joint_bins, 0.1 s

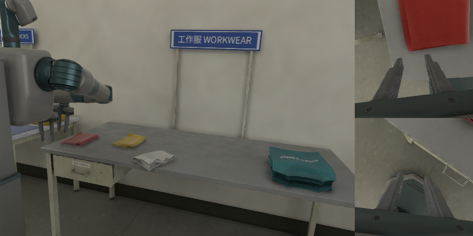R joints 74 -9 -100 102 -113 86 90, 392 193 899, 9 4 -100, 41 -91 0, 42. L joints 93 38 -118 106 82 -71 -110, 573 244 905, 0 12 -99, 0 -99 -12, 45. Torso joints 795. Base. Camera -726 -924 1375, 94 27 -22, 28 -96 5

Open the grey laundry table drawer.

130 130 123 134 125 128 120 73 128 128 128 128 128 128 128 90 128 128 128 128
